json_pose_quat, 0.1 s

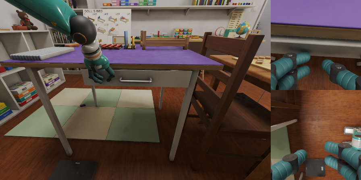R 375 -293 971, 9 0 -100, -100 0 -9, 25, tips 0 -22 145, 12 21 146, -12 21 147. L 652 171 713, 53 1 -85, 2 -100 -1, 16, tips 0 17 145, 12 -16 146, -12 -16 147. Base. Head 3 29. Camera 184 5 917, 88 4 -48, 5 -100 0
{"right": {"position": [0.375, -0.293, 0.971], "rotation": [0.030, -0.707, 0.706, -0.032], "gripper": 0.025, "thumb": [0.000, -0.022, 0.145], "index": [0.012, 0.021, 0.146], "middle": [-0.012, 0.021, 0.147]}, "left": {"position": [0.652, 0.171, 0.713], "rotation": [0.006, -0.961, -0.006, -0.275], "gripper": 0.016, "thumb": [0.000, 0.017, 0.145], "index": [0.012, -0.016, 0.146], "middle": [-0.012, -0.016, 0.147]}, "base": [0.000, 0.000, 0.000], "head": [0.050, 0.500]}

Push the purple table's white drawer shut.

{"right": {"position": [0.375, -0.293, 0.970], "index": [0.012, 0.020, 0.146]}, "left": {"position": [0.657, 0.171, 0.714], "rotation": [0.005, -0.961, -0.005, -0.277], "thumb": [0.000, 0.017, 0.146]}, "head": [0.050, 0.498]}
